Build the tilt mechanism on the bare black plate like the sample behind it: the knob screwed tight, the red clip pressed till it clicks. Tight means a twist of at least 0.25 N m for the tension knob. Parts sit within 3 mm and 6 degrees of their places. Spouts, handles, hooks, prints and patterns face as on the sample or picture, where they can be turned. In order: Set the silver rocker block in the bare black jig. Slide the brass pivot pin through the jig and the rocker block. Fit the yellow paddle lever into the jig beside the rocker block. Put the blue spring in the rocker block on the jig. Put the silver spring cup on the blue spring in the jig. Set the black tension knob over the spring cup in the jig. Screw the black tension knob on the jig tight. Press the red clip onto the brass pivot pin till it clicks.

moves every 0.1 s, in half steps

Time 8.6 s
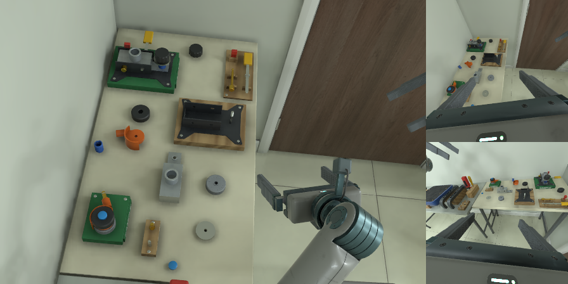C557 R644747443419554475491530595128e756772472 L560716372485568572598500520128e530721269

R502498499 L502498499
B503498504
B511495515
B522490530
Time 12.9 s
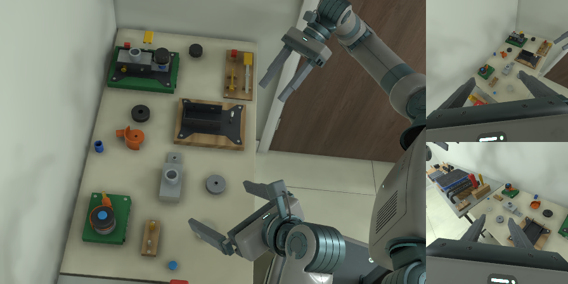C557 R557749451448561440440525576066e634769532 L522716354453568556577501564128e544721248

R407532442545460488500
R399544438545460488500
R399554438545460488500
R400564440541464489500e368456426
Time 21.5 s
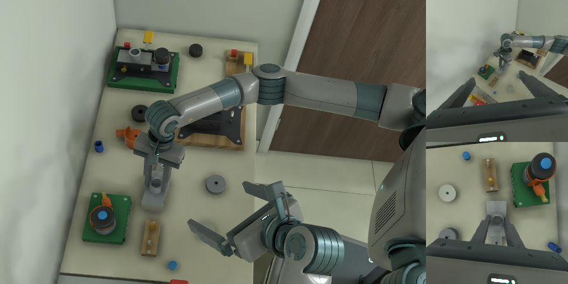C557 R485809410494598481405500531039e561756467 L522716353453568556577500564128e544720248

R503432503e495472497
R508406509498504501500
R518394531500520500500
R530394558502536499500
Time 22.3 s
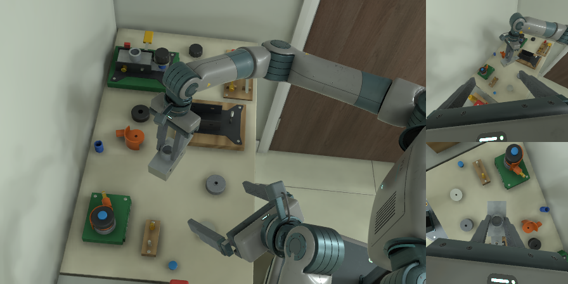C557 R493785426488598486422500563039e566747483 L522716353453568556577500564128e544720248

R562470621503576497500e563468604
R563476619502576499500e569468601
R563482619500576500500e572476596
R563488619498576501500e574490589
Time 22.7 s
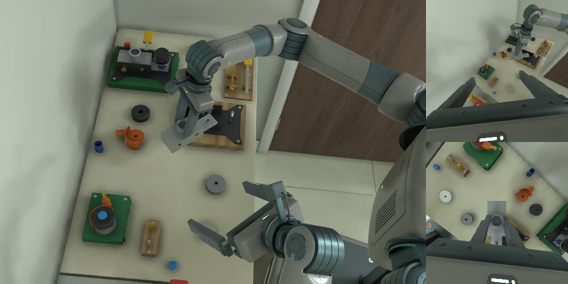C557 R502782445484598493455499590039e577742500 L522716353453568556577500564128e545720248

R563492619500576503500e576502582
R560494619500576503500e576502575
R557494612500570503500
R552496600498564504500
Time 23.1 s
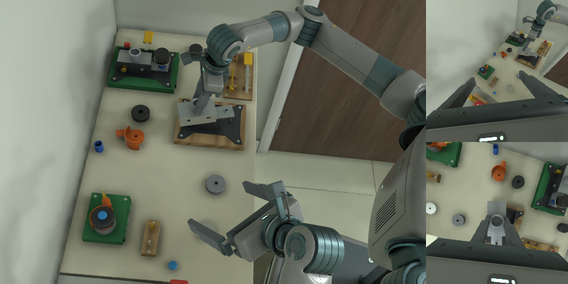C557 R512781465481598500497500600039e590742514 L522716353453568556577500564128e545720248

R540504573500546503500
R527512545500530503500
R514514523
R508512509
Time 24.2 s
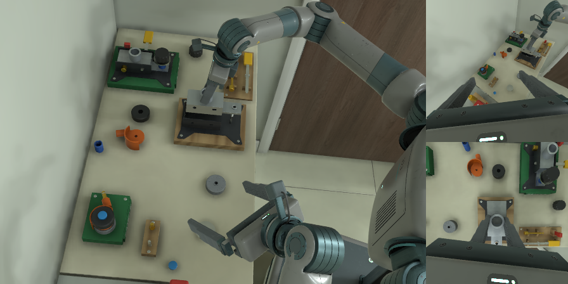C557 R517784475479598504519500598039e597744519 L522716353453568556577500564128e544720248

hold
R502496499
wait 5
R503498500
R502502499500502500500
R502506499
R500510497
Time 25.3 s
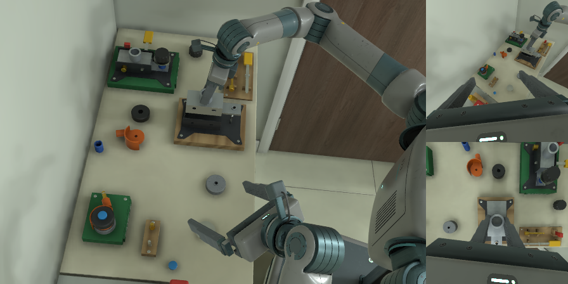C557 R517785475480598504519500598039e597744519 L522716353453568556577500564128e544720248

R502510499
R502512499
R502510499
R503510500
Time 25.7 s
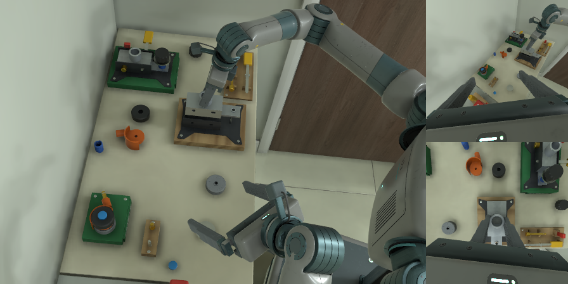C557 R517788474480598504520500598039e597746519 L522716353453568556577500564128e544720248

R503510500
R503510500
R503510500
R503510500
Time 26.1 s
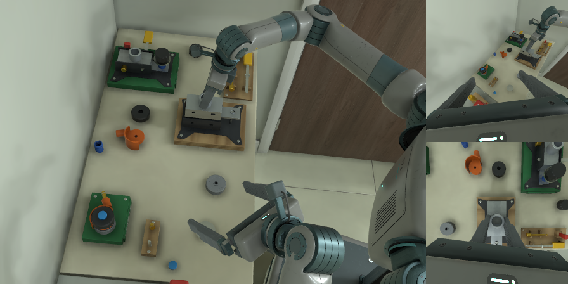C557 R517790474480598504520500598039e597747519 L522716353453568556577500564128e544720248

R503510500
R503508500
hold
hold
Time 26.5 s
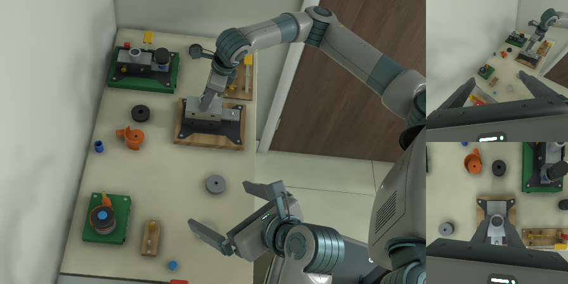C557 R517792474480598504520500598039e598748519 L522716353453568556577500564128e544720248

hold
hold
R502506499
R502516499
R503528500
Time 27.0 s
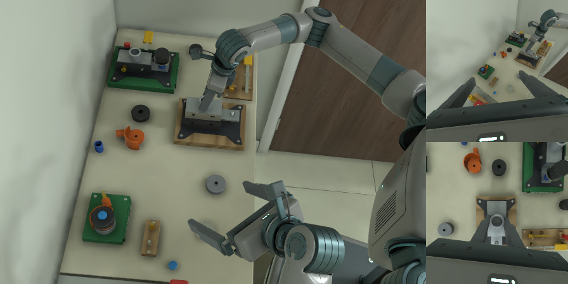C557 R517794474480598504520500598039e598749519 L522716353453568556577500564128e544720248

R503534500
R503534500
R503532500
R503526500
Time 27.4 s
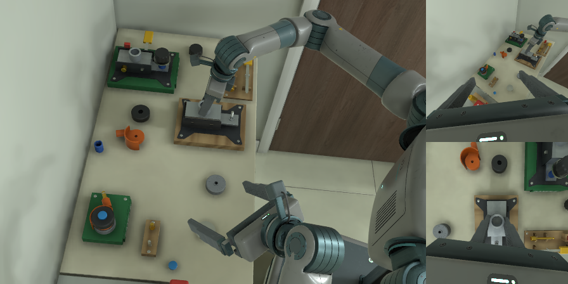C557 R517800474480598504520500598039e599752519 L522716353453568556577500564128e544720248

R503518500
R503510500
hold
hold
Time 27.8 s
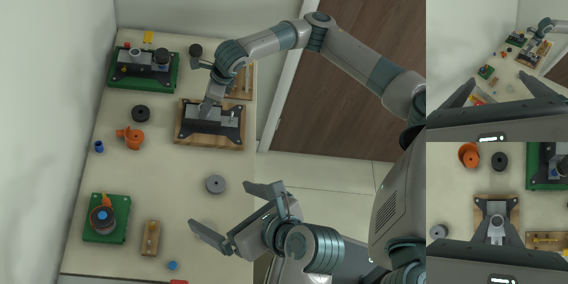C557 R517802474480598504520500598039e599753519 L522716353453568556577500564128e544720248

R502500499500500500515
hold
hold
hold
R503496500
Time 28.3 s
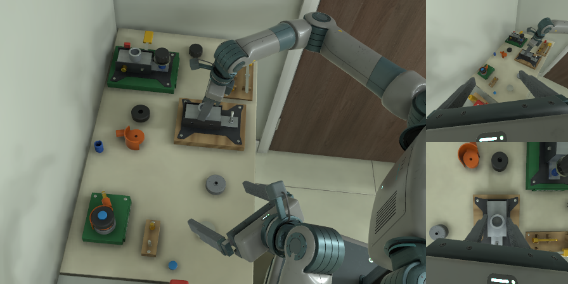C557 R517803474480598504520500598054e599754519 L522716353453568556577500564128e544720248

R503482500
R505464503498504501500
R514444517495520504500
R525434534492538506500
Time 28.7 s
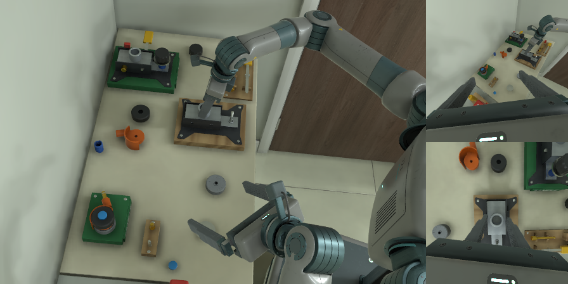C557 R517798475479598504522501597054e599752520 L522716353453568556577500564128e544720248

R537446550486558509500
R546468561485572510500
R552490569481580511500
R553500573481582511500
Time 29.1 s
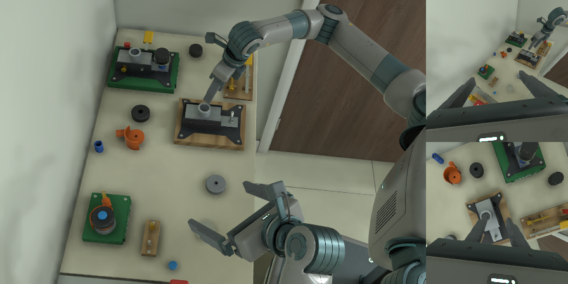C557 R523792484475597504556510583054e608751526 L522716353453568556577500564128e544721248

R553510573479582512500
R553520573479584512500
R553530573479584512500
R553538573477582514500
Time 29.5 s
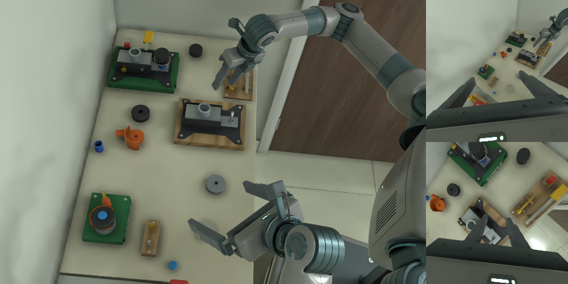C557 R532795496471595506585523546054e623754532 L522716353453568556577500564128e544721248

R550544570476580512500
R548546564478574511500e586510522
R537546547484556508500
R524542529490534506500
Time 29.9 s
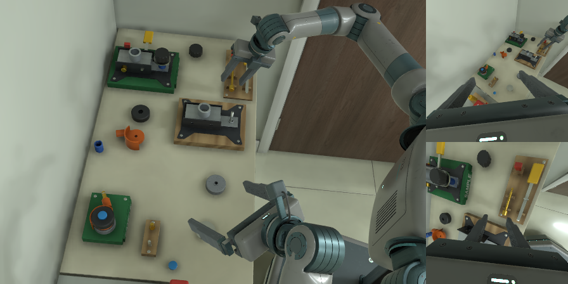C557 R539802507467594507594533505054e638756536 L522716354453568556577500564128e544721248

R513530513495516504500
R505516506498508501500
hold
hold
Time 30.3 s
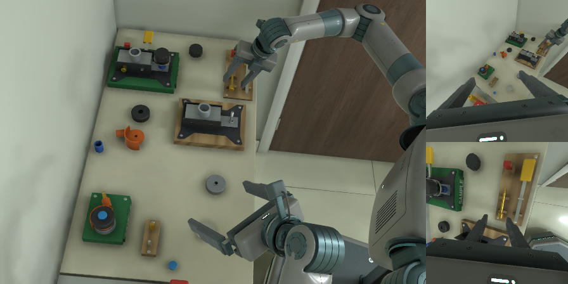C557 R541806509466594507594534496054e641757536 L522716353453568556577500564128e544721248

R502500499
hold
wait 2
R502508499500500500480
R499518498
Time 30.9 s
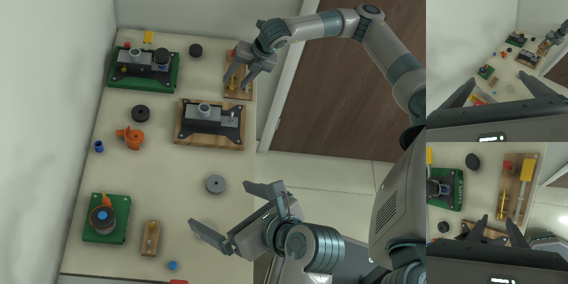C557 R541807508467594507594534496040e641757536 L522716353453568556577500564128e544721248

R499536498
R499546498
R500546497
R502538499
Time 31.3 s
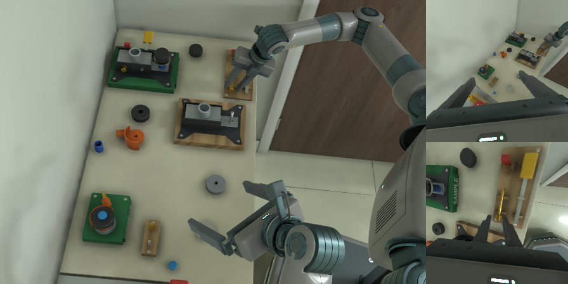C557 R540814508467594507594534496034e641760536 L522716353453568556577500564128e544721248

R502524499
hold
hold
hold
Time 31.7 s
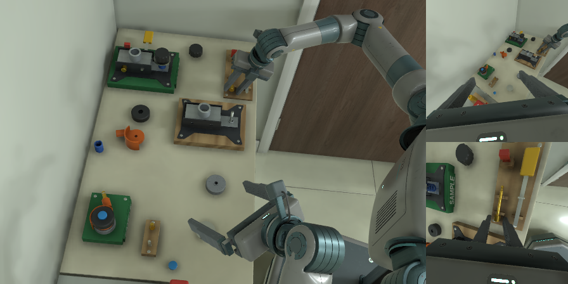C557 R540817508467594507594534496034e641761535 L522716353453568556577500564128e544721248

R502498499500500500466
hold
hold
hold
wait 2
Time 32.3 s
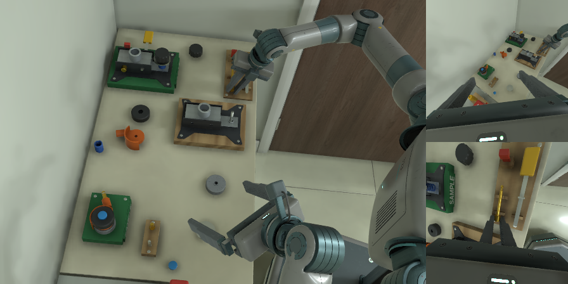C557 R540817508467594507594534496017e641761535 L522716353453568556577500564128e544721248

R503484500
R502466499
R500436497
R495412488
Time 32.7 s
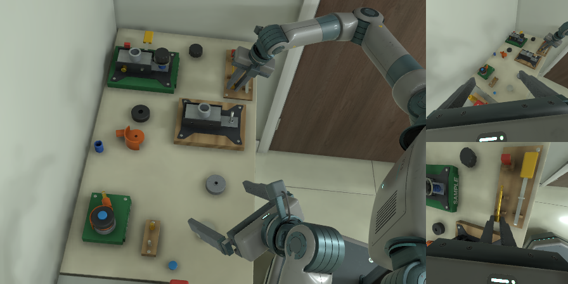C557 R540811508467594507594534496017e641760536 L522716354453568556577500564128e544721248

R485398466
R473398437
R460412411e403482477
R452432392e385488465
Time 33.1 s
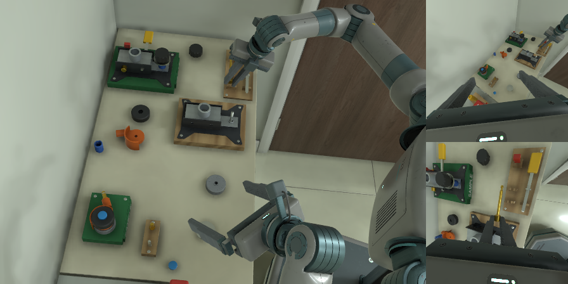C557 R535796498467594507594534496017e631756534 L522716353453568556577500564128e544721248

R444456380e380498457
R443474373e377506446
R441486370e378510438
R441492370e379510429
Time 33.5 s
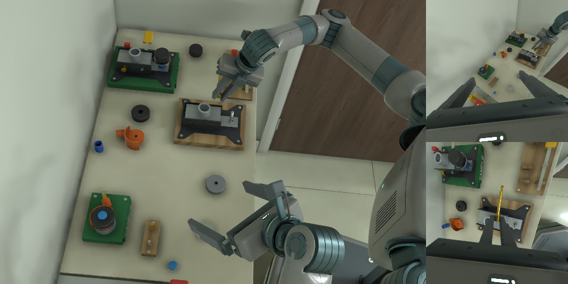C557 R526792478467594507594533496017e611756526 L522716353453568556577500564128e544721248

R441496370e381506423
R441498370
R441498370
R442500371
